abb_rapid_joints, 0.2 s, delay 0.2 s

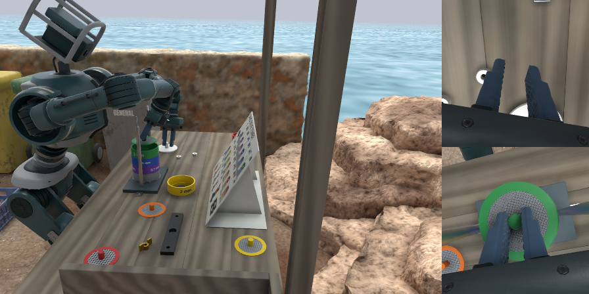R joints 110 15 -103 99 -42 86 -104, 303 -4 191, -50 0 -87, -1 100 0, 15. L joints 93 66 -101 125 -82 73 -47, 347 205 80, -8 -25 -97, -97 25 1, 25. Torso joints 301. Base. Camera 645 -1167 613, -4 93 -37, 100 5 2
T_ROB_R: MoveAbsJ [110.5,15.4,-103.1,99.5,-42.2,86.3,-103.9], vmax, fine, tool0;
T_ROB_R: g_MoveTo 14.6;
T_ROB_L: MoveAbsJ [93.1,65.6,-100.8,125.2,-81.9,72.8,-47.4], vmax, fine, tool0;
T_ROB_L: g_MoveTo 24.6;
Set_torso [301.2];
Set_base [0.0,0.0,0.0];

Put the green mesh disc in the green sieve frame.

T_ROB_R: MoveAbsJ [108.1,15.2,-104.5,99.7,-44.6,84.4,-104.4], vmax, fine, tool0;
T_ROB_R: g_MoveTo 0.0;
Set_base [0.0,-0.1,0.0];
